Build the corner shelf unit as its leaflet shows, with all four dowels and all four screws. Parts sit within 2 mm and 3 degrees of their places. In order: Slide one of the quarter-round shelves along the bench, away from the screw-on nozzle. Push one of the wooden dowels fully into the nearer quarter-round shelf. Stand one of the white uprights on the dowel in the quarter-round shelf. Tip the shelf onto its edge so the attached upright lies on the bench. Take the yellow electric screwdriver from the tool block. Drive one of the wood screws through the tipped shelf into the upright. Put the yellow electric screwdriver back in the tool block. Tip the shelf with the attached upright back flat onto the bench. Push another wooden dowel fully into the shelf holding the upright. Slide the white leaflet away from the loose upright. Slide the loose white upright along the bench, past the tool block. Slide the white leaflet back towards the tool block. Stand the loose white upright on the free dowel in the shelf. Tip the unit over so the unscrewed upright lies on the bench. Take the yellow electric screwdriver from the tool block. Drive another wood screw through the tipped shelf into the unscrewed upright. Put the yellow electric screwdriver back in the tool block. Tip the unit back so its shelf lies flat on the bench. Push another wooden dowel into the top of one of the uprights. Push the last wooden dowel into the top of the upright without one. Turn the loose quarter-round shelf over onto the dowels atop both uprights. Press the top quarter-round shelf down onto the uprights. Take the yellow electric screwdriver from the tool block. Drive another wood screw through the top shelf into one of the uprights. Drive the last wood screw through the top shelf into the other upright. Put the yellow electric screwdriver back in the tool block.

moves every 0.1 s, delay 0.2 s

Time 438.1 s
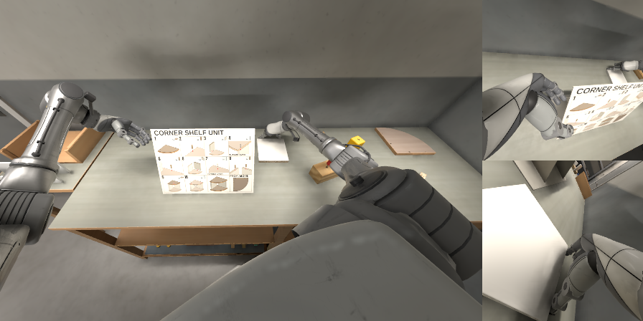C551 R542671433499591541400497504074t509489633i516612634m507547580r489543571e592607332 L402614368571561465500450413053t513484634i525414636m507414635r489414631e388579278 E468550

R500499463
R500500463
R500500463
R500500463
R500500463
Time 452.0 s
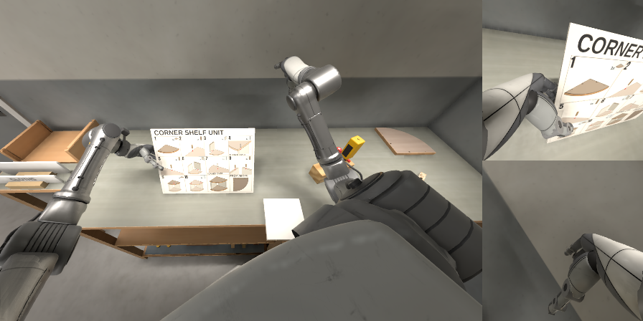C551 R541578421499572569454438564073t509490633i517612634m507547580r489543571e586621321 L415643362571561466502450413045t514480634i525419636m507419635r489418631e393600270 E468550

Lt501496500i500506500m500505500r500505500
Lt501496500i500506500m500505500r500504500
Lt501496500i500506500m500505500r500504500
Lt501496500i500506500m500505500r500504500
Lt501496500i500506500m500505500r500504500
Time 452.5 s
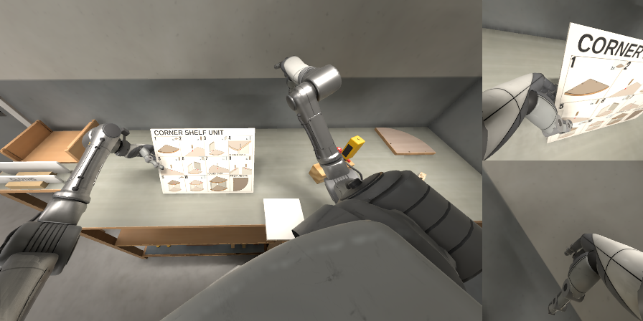C551 R541578421499572569454438564073t509490633i517612634m507547580r489543571e586621321 L415643362571561466502450413031t514474634i525428636m507426635r489425631e393600270 E468550

Lt501496500i500506500m500505500r500504500
Lt501496500i500506500m500505500r500504500
Lt501496500i500506500m500505500r500504500
Lt501496500i500506500m500505500r500504500
Lt501496500i500506499m500505500r500504500
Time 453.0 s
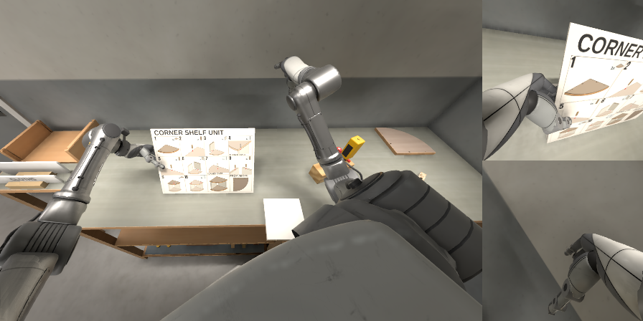C551 R541578421499572569454438564073t509490633i517612634m507547580r489543571e586621321 L415643362571561466502450413015t516468634i525438636m507435635r489432631e393600270 E468550

Lt501496500m500505500r500504500
Lt501496500m500505500r500505500
Lt501495500i500501500m500505500r500505500
Lt500497499m500500499r500506500
Lt501491497i499504499m500500499r500508500
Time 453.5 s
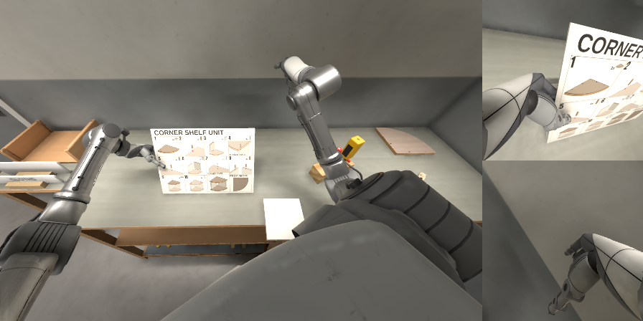C551 R541578421499572569454438564073t509490633i517612634m507547580r489543571e586621322 L415643362571561466502450413003t516463634i525445635m507442635r489439631e393600270 E468550

Lt502483494i498509496m500502498
Lt502481492i497511495m500504498
Lt501482493r500504498
Lt502481493i497511496m499504499r500505498
L505499498t501481493i498512495
L513499498t501481493r500504498
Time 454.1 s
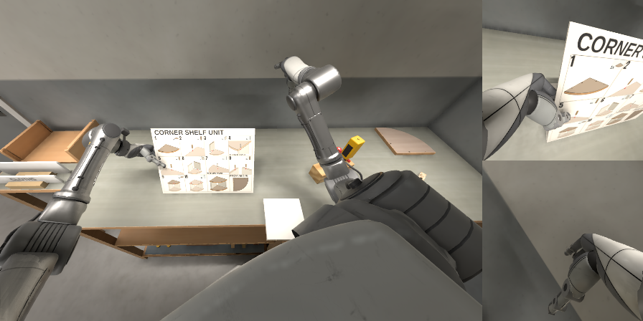C551 R541578421499572569454438564073t509490633i517612634m507547580r489543571e586621322 L415643362571561466501450413000t517460633i524446635m507445634r489445632e393600270 E468550

L522499499t501481493i499511495r500504498
L528499499t501480493m500502499
L531499498t501480493
L531499498500501500500t501480493
L531499499t501481492
